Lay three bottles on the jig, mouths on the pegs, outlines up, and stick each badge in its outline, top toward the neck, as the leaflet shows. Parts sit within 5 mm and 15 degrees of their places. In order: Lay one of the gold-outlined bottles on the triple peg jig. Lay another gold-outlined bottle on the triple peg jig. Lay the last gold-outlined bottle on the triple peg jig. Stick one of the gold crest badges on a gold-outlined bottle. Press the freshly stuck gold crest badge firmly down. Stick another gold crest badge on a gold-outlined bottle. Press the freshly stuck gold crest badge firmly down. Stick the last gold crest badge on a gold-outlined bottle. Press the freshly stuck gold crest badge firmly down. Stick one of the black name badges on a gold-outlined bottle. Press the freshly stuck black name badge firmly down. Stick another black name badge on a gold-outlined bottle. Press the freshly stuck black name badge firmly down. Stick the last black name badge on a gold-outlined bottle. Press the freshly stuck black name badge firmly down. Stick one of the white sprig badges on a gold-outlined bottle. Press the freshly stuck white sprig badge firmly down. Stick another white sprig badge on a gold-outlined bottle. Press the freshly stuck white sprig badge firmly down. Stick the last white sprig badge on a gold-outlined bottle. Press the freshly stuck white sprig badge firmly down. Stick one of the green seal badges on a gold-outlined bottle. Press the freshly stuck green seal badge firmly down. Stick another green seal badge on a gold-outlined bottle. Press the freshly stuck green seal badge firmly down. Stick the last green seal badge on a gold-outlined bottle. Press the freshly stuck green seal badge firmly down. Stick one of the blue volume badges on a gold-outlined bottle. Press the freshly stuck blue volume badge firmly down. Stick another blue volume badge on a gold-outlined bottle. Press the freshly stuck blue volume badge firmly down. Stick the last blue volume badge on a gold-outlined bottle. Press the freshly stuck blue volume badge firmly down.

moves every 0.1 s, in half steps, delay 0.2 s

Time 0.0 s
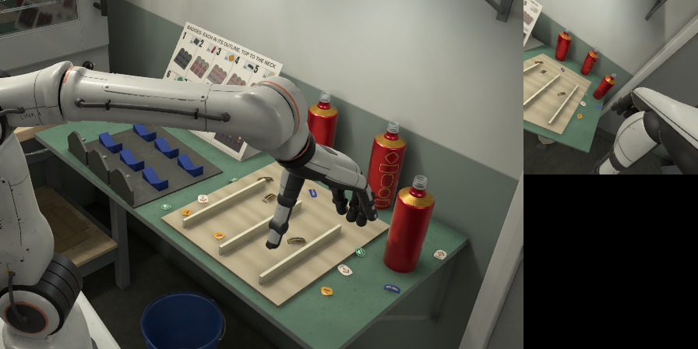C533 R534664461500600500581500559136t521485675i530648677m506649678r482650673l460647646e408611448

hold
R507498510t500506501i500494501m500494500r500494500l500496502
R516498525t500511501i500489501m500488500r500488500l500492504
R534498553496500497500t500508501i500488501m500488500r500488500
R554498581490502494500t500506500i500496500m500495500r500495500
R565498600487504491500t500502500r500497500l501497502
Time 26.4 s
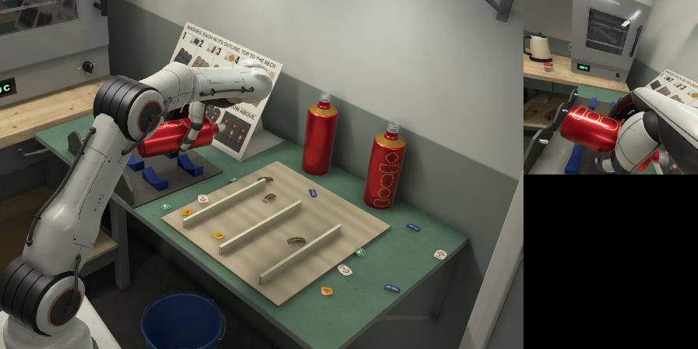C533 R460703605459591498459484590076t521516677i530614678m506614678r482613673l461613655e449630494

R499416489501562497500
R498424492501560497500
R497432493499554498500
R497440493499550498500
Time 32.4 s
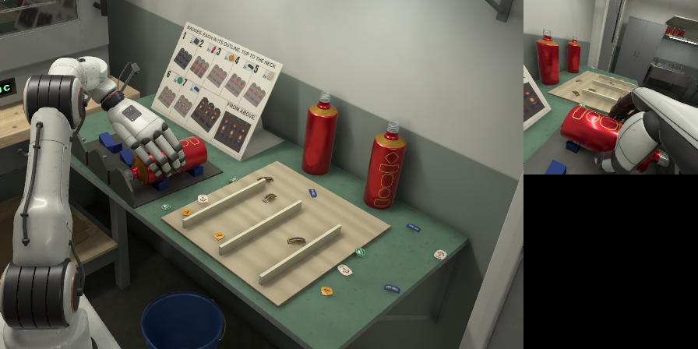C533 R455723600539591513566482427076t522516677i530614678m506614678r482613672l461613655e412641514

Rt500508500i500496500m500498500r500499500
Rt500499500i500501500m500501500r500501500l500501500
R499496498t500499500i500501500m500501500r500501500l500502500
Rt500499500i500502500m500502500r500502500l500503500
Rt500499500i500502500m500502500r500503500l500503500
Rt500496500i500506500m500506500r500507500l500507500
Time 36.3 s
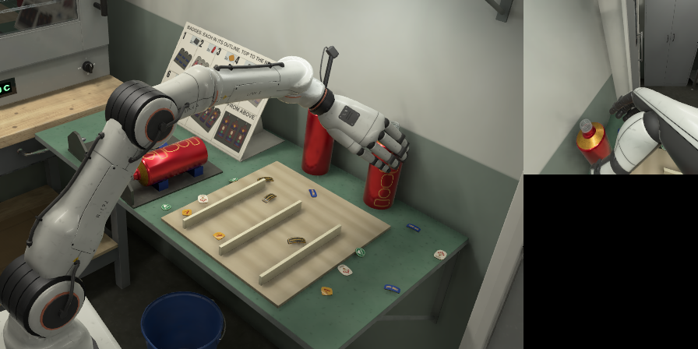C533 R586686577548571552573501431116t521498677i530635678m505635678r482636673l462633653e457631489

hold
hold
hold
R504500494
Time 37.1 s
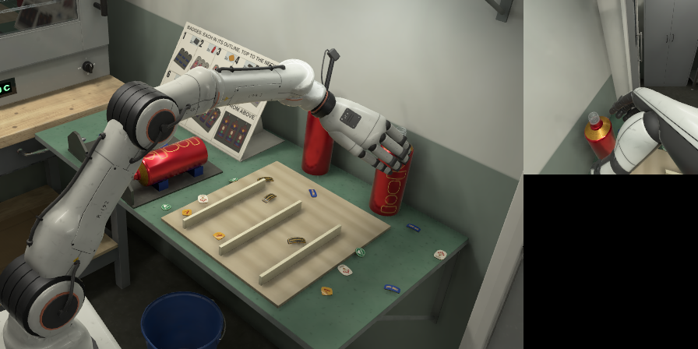C533 R588687576549570552572500431116t521498677i530635678m505635678r482636673l462633653e458631489

R536540512t500502500i500498500m500497500r500497500l499497501
R532540520t500505500i500493500m500495500r500495500
R526534523i500491500r500495500l499498501
R517522516t500504500i500496500m500495500r500495500
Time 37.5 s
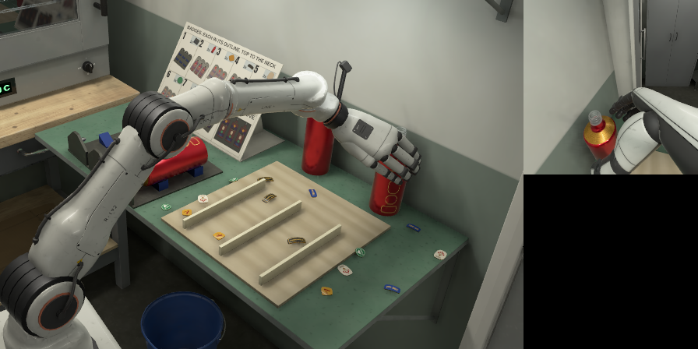C533 R596696577548571551573500432113t522499677i530634678m506634678r482634673l462629654e464637492

R510514511t500504500i500497500m500495500r500495500
R504504503i500499500m500499500
Rt500511501i500494500m500498500
Rt500501500i500501500m500499500
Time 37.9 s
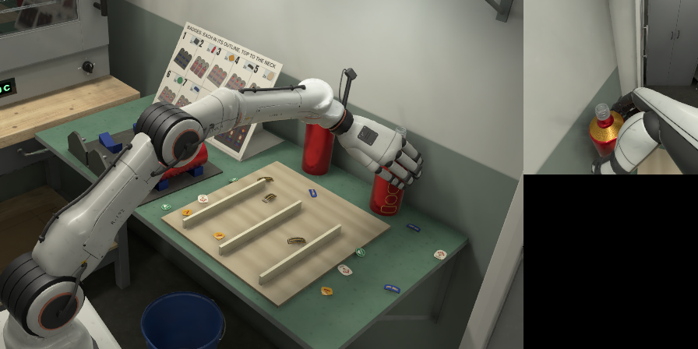C533 R600701581548571551573500432101t522505677i530627678m506627678r482628673l461629654e468644496

Rt500507500i500497500m500496500r500495500l500495501
R499498498t500498499m500498500r500498500l500498501
Rt500502500i500496500m500495500r500495500l500495500
Rt500503500i500496500m500495500r500495500l500495500
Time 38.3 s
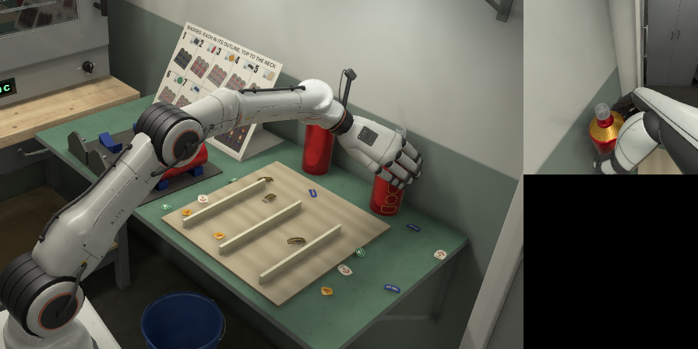C533 R600701581548571551573500432092t522511677i530624678m506625678r482624673l461626655e468644496

Ri500496500m500495500
Ri500496500m500495500r500495500l499496500
Rt500503500i500496500m500495500r500495500l499496500
Rt499504500i500496500m500495500r500495500l500496500
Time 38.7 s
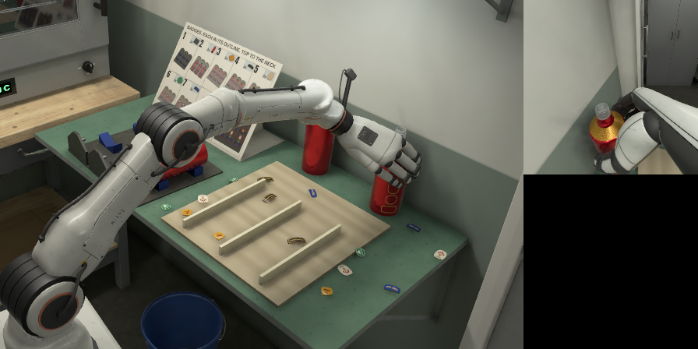C533 R600701581548571551573500432084t522514677i530619678m506619678r482619673l462620655e468644496

Ri500495500m500501500r500495500l500496500
Rt500499500i500500499m500501500r500495500l500496500
Rt501511499i500495499m500496499r500498500l500499500
Rt501522498i500489499m500492499
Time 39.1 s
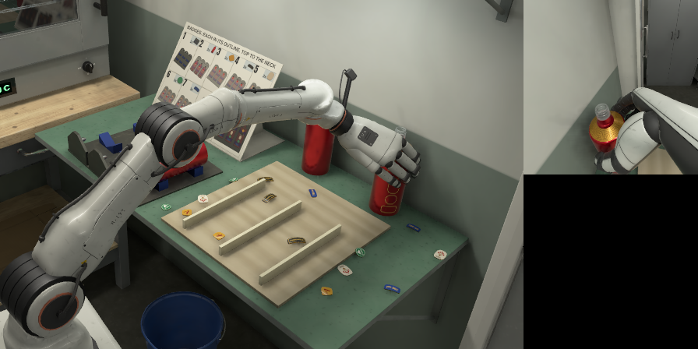C533 R600701581548571551573500432080t521516677i530616678m506618678r482613673l461615655e468644496

Rt502531495i499484498m500490498
Ri499484499
Rt502530495i499482498m500488498r500497500l500497500
Rr500496500
hold
R498496496t501530495r500496499
R496488495
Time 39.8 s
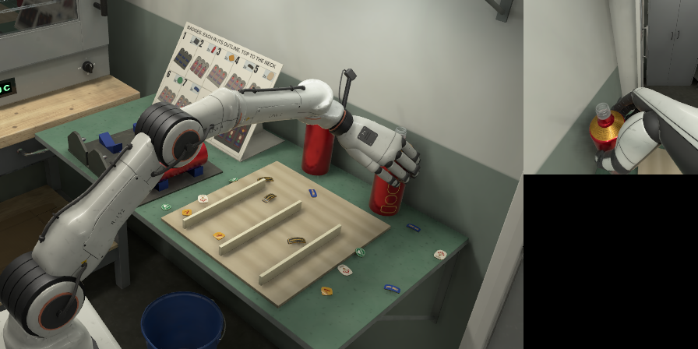C533 R600701581548571551573499432076t522519677i530615678m505617678r482611673l461612655e468644496

R490480494501500502500
R476466487498494510500
R462458480495484518500
R457458474491474524500
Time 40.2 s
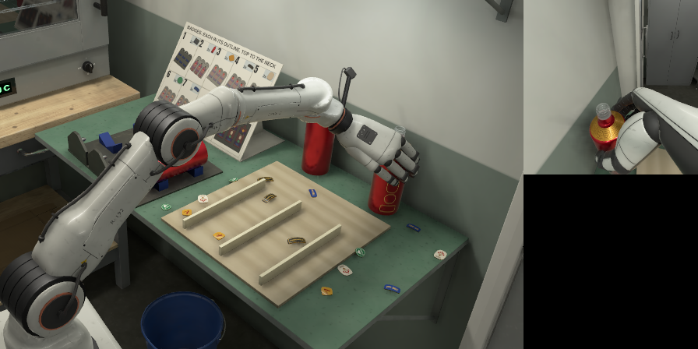C533 R598699580547572551573501432076t521519677i530615678m505617678r482610672l461612655e467643496

R457468474491468528500
R459476475494460529500
R461480474499456527500
R461482474506454522500
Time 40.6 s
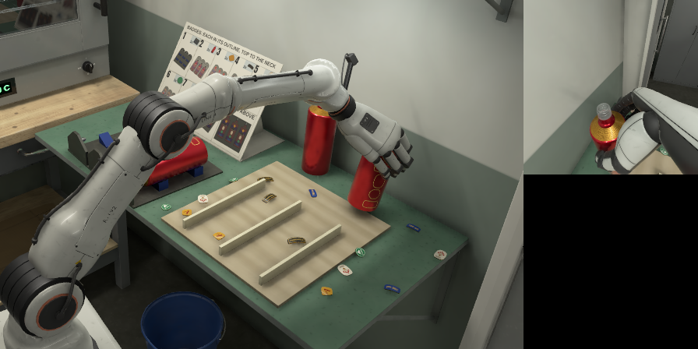C533 R588693576522581554584512448076t521519677i530615678m505617678r482610672l461612655e464636489

R459482475511452515500
R455484475516452506500
R454486473521456497500
R449488471521464488500
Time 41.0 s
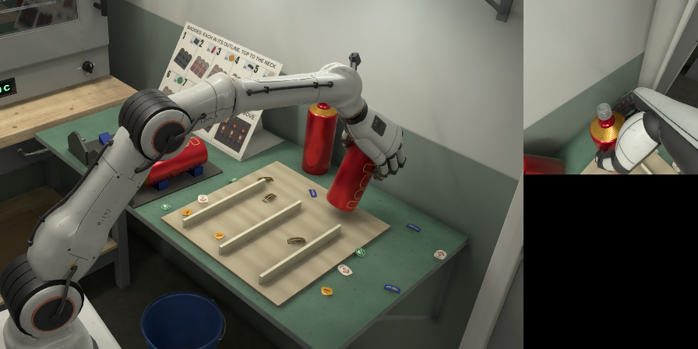C533 R577691572491580560595525481076t521519677i530615678m505617678r482610672l461612655e464630479

R446488470520472482500
R440492471517482479500
R437498470513490476500
R438504472508496479500
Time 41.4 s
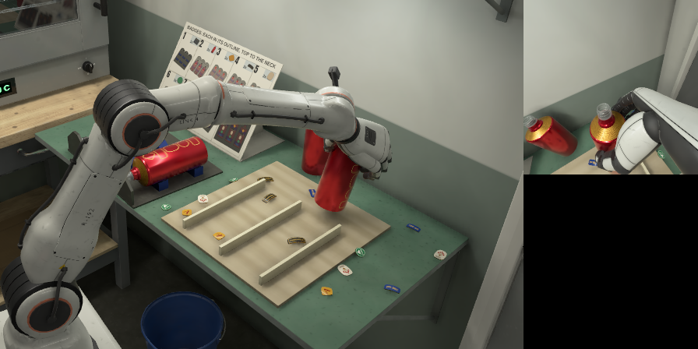C533 R566689567483572567598515509076t521519677i530615678m505617678r482610672l461612655e456622469

R449514476504500485500
R466520485501500493500
R483518492
R494512496
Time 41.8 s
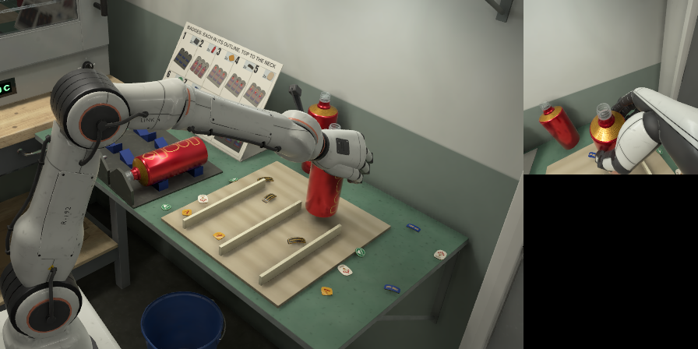C533 R554692562492571570599500511076t521519677i530615678m505617678r482610672l461612655e443615461

R496516495
R498516496
R499512498
R499506498
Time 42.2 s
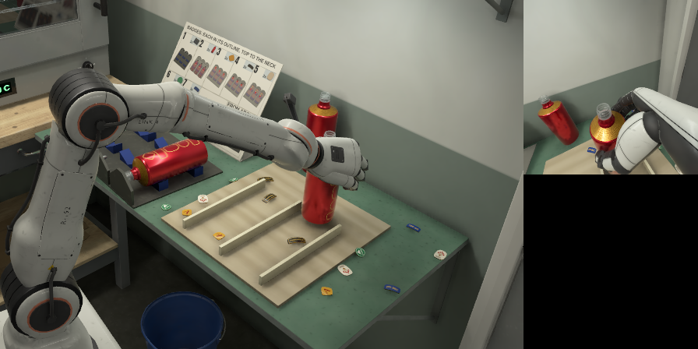C533 R553696561492571570599500512076t521519677i530615678m505617678r482610672l461612655e442615461

R498502496
R498504496t501517498i500490499m501493499r500498500
Rt500502500i500499500m500499500r500499500
Rt500499500i500501500m500501500r500501500l500501500
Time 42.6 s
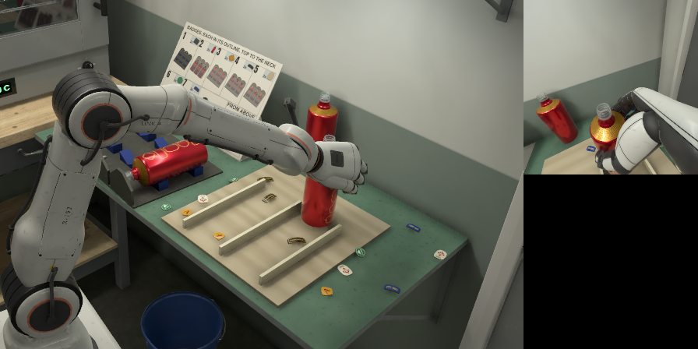C533 R553698561492571570599500512076t521519677i530615678m505617678r482610672l461612655e443615462

Rt499499500i500502500m500502500r500502500l500502500
Rt499499500i500502500m500502500r500503500l500503500
Rt499498500i500502500m500503500r500503500l500503500
Rt500491500i500508500m500507500r500512500l500512500
Rt500486500i500513500m500512500r500517500l500516498
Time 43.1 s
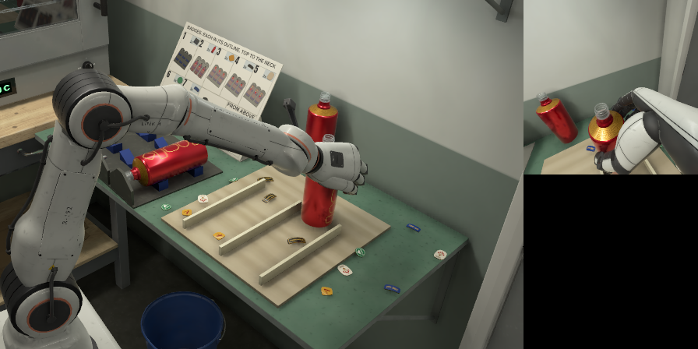C533 R553698561492571570599500512081t521516677i530618678m505619678r482612672l461613655e443615462

Rt500484500i500516500m500516500r501519500l500517496
Ri500509500m500510500r501513500l500511496
Rm500503500
Rl500502500
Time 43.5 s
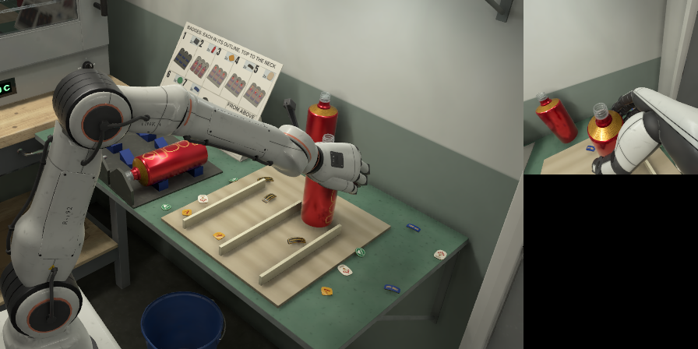C533 R553699561492571570599500512107t521503677i530631678m505632678r482629672l461630653e443615462

hold
Rl499500500
R499496498502500499500
Rl499502499
